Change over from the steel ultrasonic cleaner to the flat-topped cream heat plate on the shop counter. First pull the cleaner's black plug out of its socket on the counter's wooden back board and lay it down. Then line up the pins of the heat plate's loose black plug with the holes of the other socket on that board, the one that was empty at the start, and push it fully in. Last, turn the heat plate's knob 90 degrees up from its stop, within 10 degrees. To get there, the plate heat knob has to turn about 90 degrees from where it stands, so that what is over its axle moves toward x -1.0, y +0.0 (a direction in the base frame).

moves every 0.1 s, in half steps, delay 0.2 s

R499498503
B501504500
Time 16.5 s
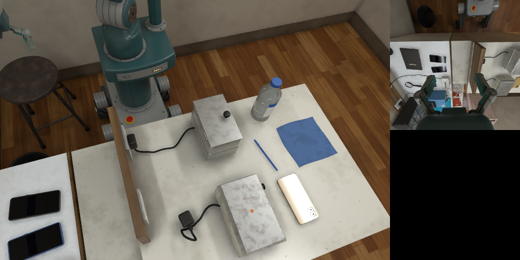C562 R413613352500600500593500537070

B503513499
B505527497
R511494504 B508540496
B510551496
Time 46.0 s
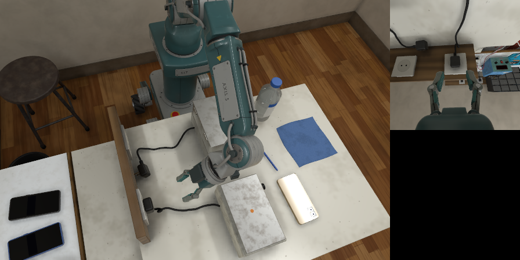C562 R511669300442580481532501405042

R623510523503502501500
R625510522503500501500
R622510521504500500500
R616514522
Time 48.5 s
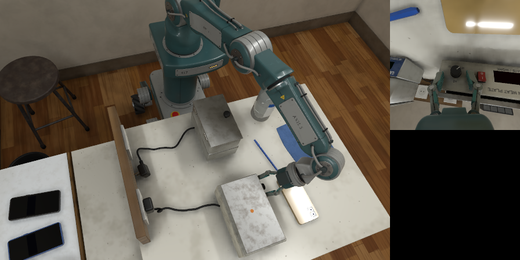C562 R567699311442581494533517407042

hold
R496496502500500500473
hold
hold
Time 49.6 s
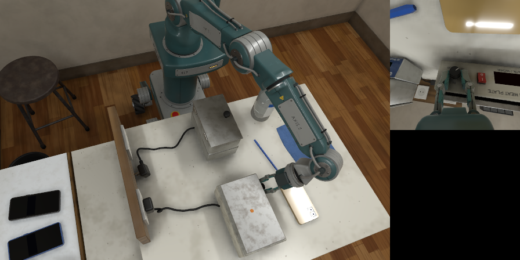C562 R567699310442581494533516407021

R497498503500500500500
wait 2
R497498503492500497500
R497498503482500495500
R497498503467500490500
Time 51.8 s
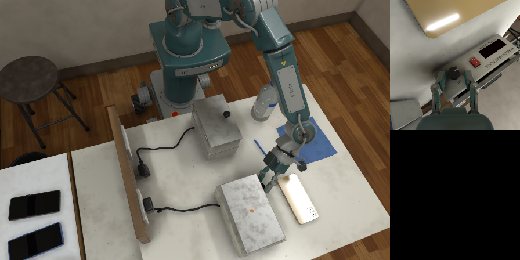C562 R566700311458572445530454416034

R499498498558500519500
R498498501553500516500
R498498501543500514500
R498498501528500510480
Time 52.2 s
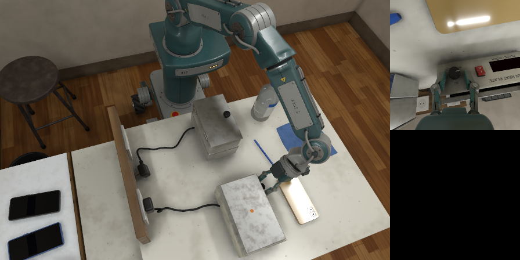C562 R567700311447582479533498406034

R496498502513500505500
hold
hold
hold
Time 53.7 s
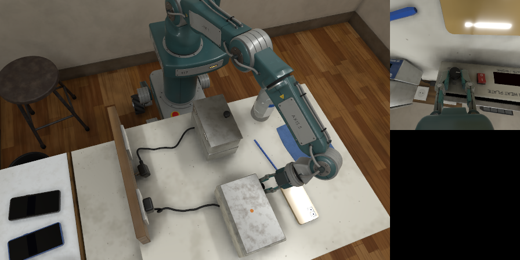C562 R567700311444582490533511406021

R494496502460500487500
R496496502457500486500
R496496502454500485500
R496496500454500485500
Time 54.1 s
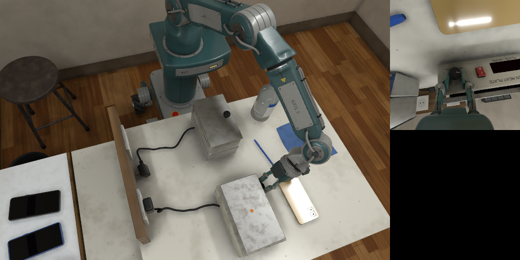C562 R567700311451580466533481408021

R496496500457500486500
R496496500460500487500
R496496500469500489500
R497496499480500493500
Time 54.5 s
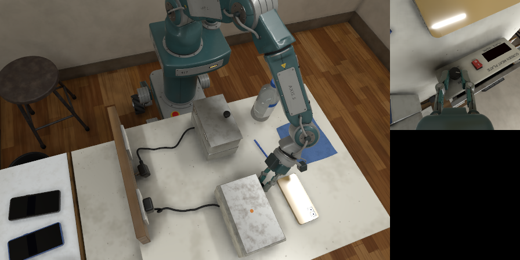C562 R566700312459570442529449419021

R497496499489500496500
hold
hold
R498496501
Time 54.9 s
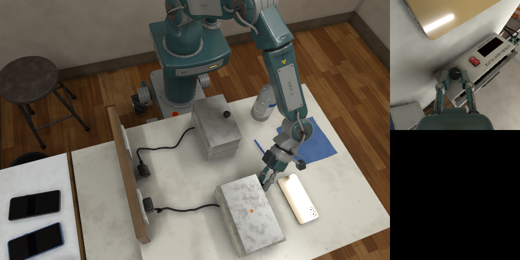C562 R566700312462566435527441424021

hold
hold
hold
R498496501500500500521
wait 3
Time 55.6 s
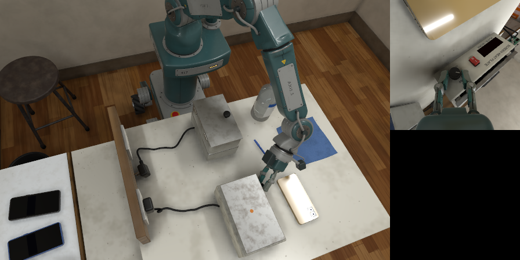C562 R566700312462566435527441424038

hold
R502490504
R506480508
R509464516503500501500
R512450519505500502500
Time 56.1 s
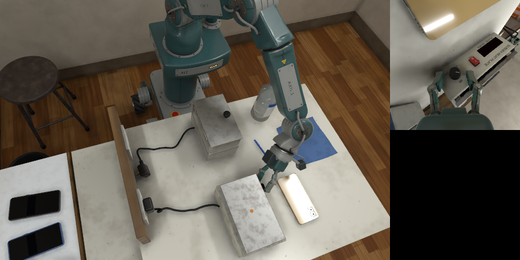C562 R567698313462566435527441424042

R516430517513500505500
R517414510523500508500
R519406503533500512500
R518406497539500514500
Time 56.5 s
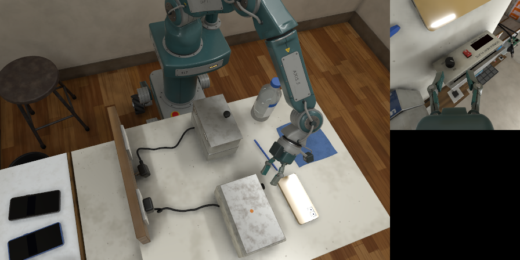C562 R570687316460569440529448420042

R514424498534500509500
R508448499525500507500
R502470499513500505500
hold
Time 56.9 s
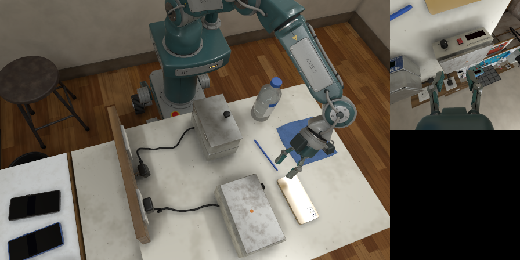C562 R574670316454579458532471410042

hold
hold
hold
hold
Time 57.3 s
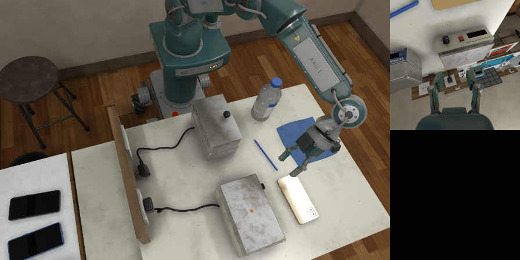C562 R575668315453579461533475409042

R496496500
hold
hold
R498496501
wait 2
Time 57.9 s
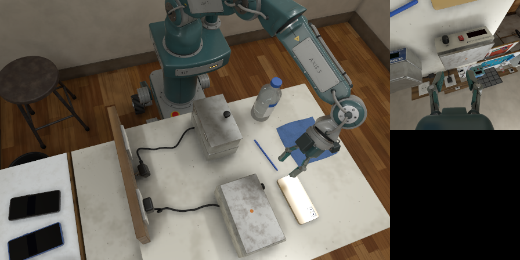C562 R574668315453579461533475409042

hold
hold
hold
hold
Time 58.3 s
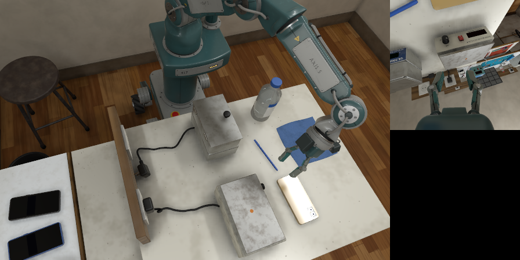C562 R574667315453579461533475409042

hold
hold
hold
hold
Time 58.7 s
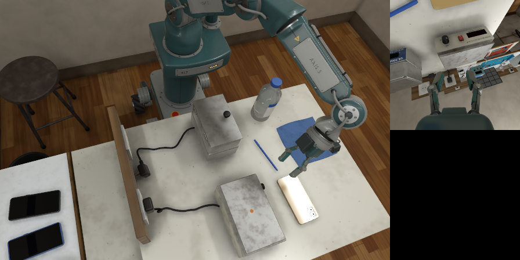C562 R574667315453579461533475409042

done
